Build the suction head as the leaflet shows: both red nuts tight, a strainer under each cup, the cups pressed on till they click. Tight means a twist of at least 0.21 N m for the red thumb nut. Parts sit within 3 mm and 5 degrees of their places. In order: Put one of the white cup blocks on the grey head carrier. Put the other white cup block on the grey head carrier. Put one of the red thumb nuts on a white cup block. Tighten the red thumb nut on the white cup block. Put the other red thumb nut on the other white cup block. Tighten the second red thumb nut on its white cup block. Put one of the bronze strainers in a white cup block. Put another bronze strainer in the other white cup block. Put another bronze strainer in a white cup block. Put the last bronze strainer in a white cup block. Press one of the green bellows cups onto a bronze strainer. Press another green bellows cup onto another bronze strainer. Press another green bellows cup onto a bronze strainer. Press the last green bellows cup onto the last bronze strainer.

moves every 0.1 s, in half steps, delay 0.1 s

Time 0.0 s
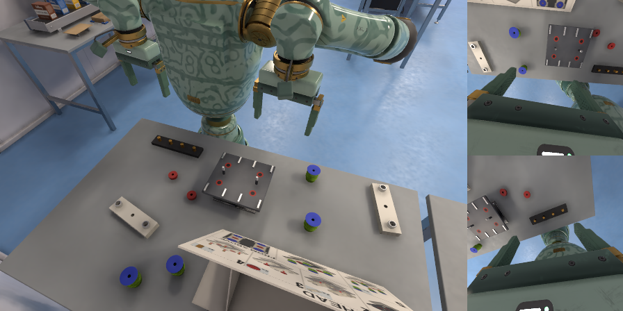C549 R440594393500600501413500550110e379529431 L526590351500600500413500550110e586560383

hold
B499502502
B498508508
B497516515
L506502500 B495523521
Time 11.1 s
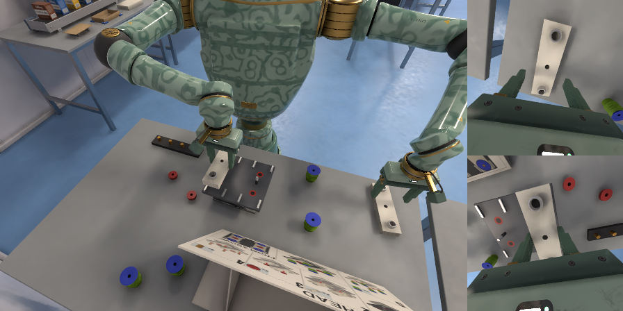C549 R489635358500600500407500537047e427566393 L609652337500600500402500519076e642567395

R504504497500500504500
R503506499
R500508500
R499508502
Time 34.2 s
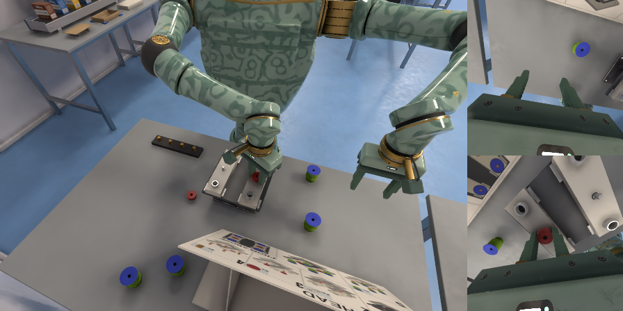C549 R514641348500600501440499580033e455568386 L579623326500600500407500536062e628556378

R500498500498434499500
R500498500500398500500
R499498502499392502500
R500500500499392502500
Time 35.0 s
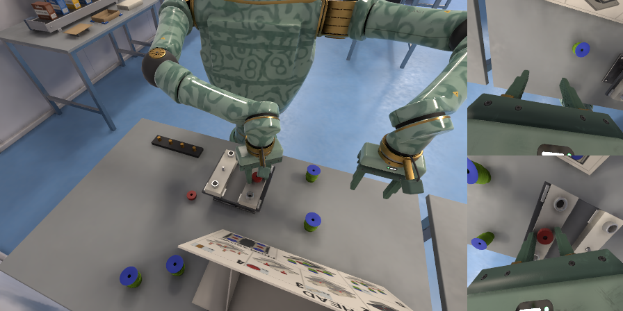C549 R514641348500600500406500465038e454575387 L579623326500600500407500536062e628556378

R500498500499394502500
R500498500499394502500
R499500502502394501500
R499500502500394500500
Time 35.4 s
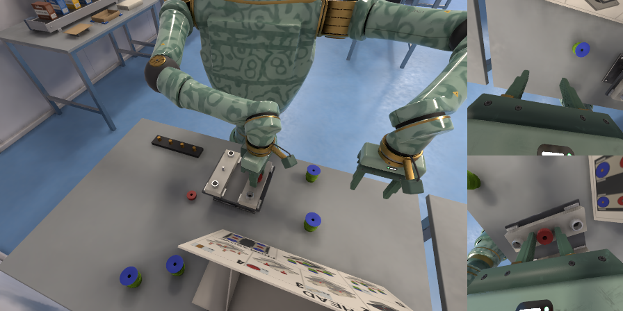C549 R514641348500600500461500408038e454580388 L579623326500600500407500536062e628556378

R500500500499394502500
R500498500499394502500
R501500503500394500500
R499500502500394500500
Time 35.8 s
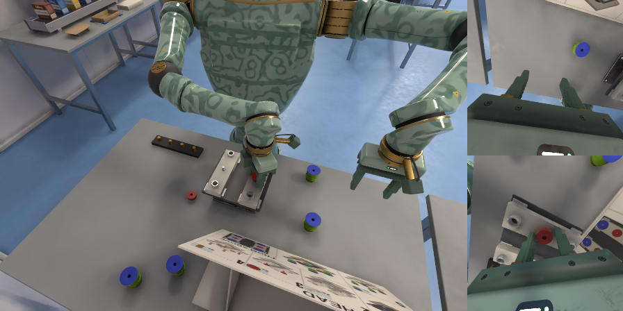C549 R514641348500600500541500409038e454584389 L579623326500600500407500536062e628556378

R500500500499394502500
R500498500499394502500
R501500503500394500500
R502500501500394500500
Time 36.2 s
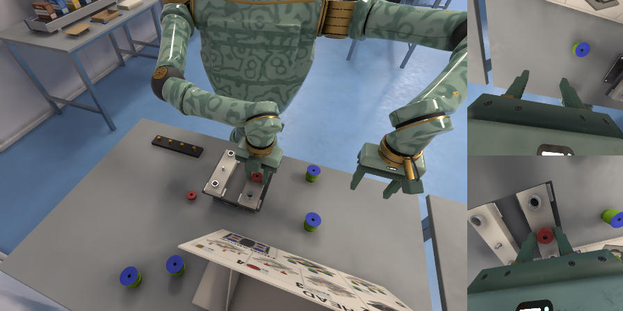C549 R514641348500600500594500467038e455588390 L579623326500600500407500536062e628556378

R500500500499394502500
R500498500499394502500
R499498502500394500500
R499500502500394500500
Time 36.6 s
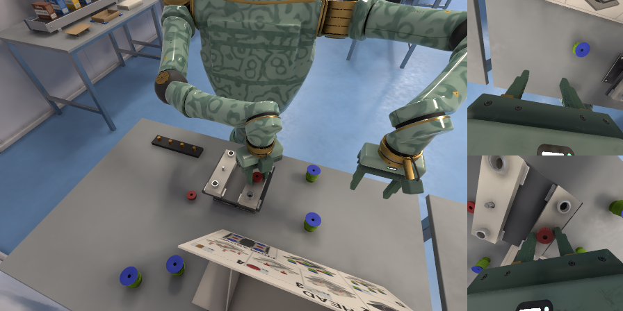C549 R514641348500600500593500538038e456591391 L579623326500600500407500536062e628556378

R499500502500394500500
R500500500500394500500
R500498500500402500500
R501500503500440500500
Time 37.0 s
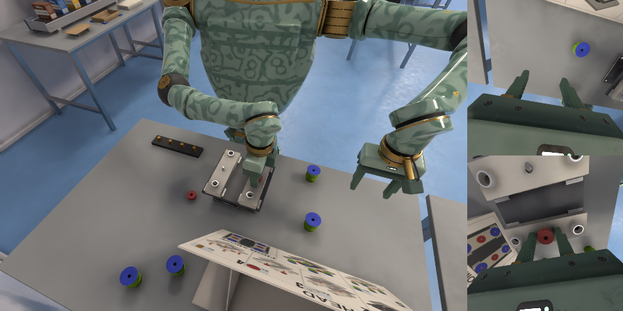C549 R514641348500600500527500596038e457595392 L579623326500600500407500536062e628556378

R501500503500480500500
R500498500
hold
R500498500500508500462
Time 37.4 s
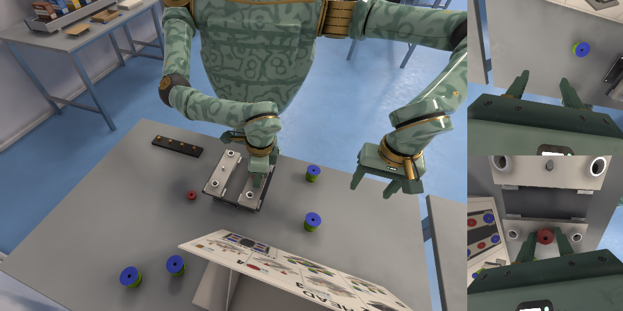C549 R514641348500600501510499600038e458595392 L579623326500600500407500536062e628556378

R499500502500546500500
R498500499497586501500
R498500499497604501500
R498500499500606500500
